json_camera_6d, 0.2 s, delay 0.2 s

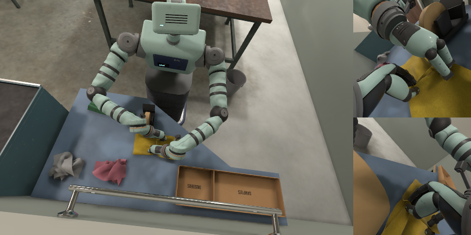R -100 116 896, -12 43 89, 99 16 5, 4, tips 13 35 101, 17 49 103, 3 53 104. L -110 183 862, -11 37 92, 99 16 6, 6, tips 14 -34 102, 18 -51 103, 3 -53 104. Base. Camera 875, 11 -43 -90
{"right": {"position": [-0.100, 0.116, 0.896], "rotation": [0.119, -0.888, 0.445, 0.986, 0.159, 0.053], "gripper": 0.004, "thumb": [0.013, 0.035, 0.101], "index": [0.017, 0.049, 0.103], "middle": [0.003, 0.053, 0.104]}, "left": {"position": [-0.110, 0.183, 0.862], "rotation": [0.127, -0.914, 0.386, 0.985, 0.161, 0.057], "gripper": 0.006, "thumb": [0.014, -0.034, 0.102], "index": [0.018, -0.051, 0.103], "middle": [0.003, -0.053, 0.104]}, "base": [0.000, 0.000, 0.000]}

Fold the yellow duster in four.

{"right": {"position": [-0.100, 0.117, 0.898], "rotation": [0.118, -0.888, 0.444, 0.986, 0.159, 0.055], "gripper": 0.008, "thumb": [0.013, 0.031, 0.104], "index": [0.017, 0.050, 0.104], "middle": [0.003, 0.054, 0.104]}, "left": {"position": [-0.110, 0.184, 0.866], "rotation": [0.126, -0.914, 0.385, 0.986, 0.159, 0.055], "gripper": 0.000, "thumb": [0.014, -0.037, 0.101], "index": [0.018, -0.049, 0.103], "middle": [0.003, -0.051, 0.104]}, "base": [0.000, 0.000, 0.000]}
